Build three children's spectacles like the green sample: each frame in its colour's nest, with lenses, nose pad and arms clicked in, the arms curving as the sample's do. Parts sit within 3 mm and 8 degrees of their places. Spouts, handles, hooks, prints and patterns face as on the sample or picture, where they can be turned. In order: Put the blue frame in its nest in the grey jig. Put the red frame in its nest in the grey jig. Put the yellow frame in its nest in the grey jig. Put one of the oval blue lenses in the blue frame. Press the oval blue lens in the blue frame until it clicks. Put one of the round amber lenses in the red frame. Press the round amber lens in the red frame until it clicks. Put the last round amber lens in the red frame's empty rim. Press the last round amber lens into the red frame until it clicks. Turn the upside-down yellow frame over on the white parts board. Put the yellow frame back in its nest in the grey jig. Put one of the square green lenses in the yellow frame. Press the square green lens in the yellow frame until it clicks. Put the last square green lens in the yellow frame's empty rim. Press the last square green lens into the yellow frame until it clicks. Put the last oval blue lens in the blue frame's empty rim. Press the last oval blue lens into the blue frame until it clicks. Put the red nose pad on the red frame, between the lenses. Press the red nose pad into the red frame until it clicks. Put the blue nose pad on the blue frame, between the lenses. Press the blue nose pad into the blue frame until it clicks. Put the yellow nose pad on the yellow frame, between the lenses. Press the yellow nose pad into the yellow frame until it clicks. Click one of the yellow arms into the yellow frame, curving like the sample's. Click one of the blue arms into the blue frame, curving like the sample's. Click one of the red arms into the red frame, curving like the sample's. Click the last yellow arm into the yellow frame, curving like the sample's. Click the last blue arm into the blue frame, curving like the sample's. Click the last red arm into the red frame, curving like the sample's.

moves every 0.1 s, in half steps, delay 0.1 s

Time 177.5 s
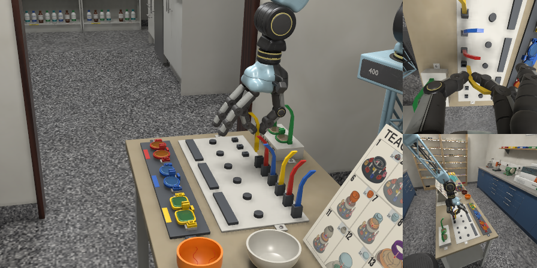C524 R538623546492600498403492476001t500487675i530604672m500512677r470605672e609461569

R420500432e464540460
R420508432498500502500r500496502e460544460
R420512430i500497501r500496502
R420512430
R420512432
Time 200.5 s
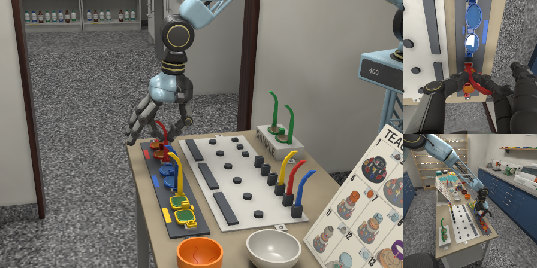C524 R479633552490599497403490476001t500487674i530597676m500512677r470595676e573490570

R500500500t500499500i500501500m500499500
Ri500501500m500500499
Rt500500499m500500499
Rt500500499m500500499
Rt500498499m500502500
Rt500493500i500509495m500507500r500510495
Rt500490501i500515491m500509501r500517491
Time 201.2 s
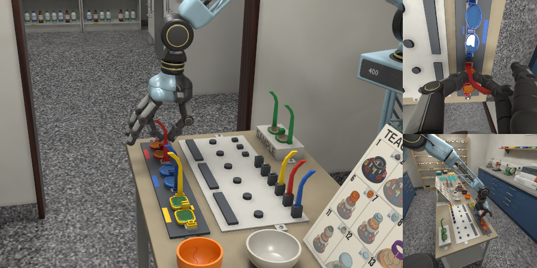C524 R479633552491600498403490476007t500484674i530597676m500515677r470595676e573490570

Rt500491502i500520487m500507501r500523486
Rt500496502i500518487m500503501r500519487
R500490500t500495501i500513490m500504500r500511492
R500480500t500495500i500508493m500505500r500507494
R494466498t500495500r500504496
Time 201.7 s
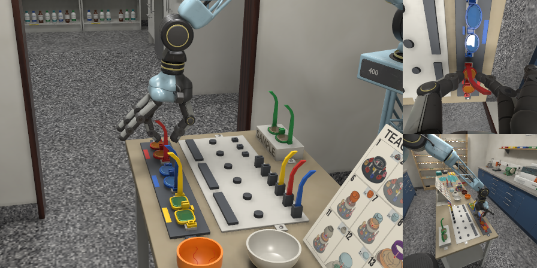C524 R479632552491600498403490476026t500474676i530621660m500524678r470621661e573489570

R488454496r500503497
R476440494r500502498
R470430494i500501499
R480434494
R498446492
